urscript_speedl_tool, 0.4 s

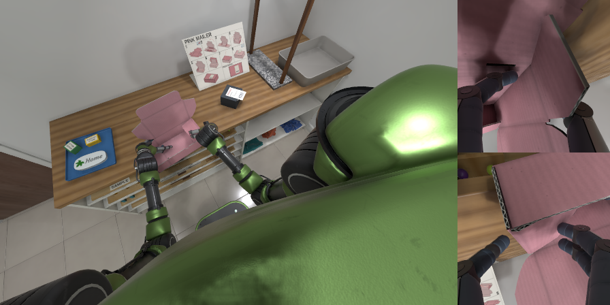R -168 717 479, -59 68 44, -75 -26 -60, 62, tips 0 -41 146, 12 38 146, -12 40 146. L -402 759 427, 7 68 73, -86 -33 39, 42, tips 0 9 148, 12 -29 147, -12 -72 149. Base. Camera 1594, 0 90 43, 100 0 0

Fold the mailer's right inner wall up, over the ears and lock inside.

speedl(in_tool([0.021, -0.005, 0.039, 0.09, 0.22, -0.05]), a=5) # right
rq_move(155) # right
set_thumb([0.000, 0.016, 0.000]) # right
set_index([0.000, 0.002, 0.001]) # right
set_middle([0.000, -0.016, 0.000]) # right
speedl(in_tool([0.000, 0.000, 0.000, 0.00, 0.00, 0.00]), a=5) # left
rq_move(174) # left
set_thumb([0.000, 0.000, 0.000]) # left
set_index([0.000, 0.000, 0.000]) # left
set_middle([0.000, 0.000, 0.000]) # left
set_base([0.000, 0.000, 0.000])
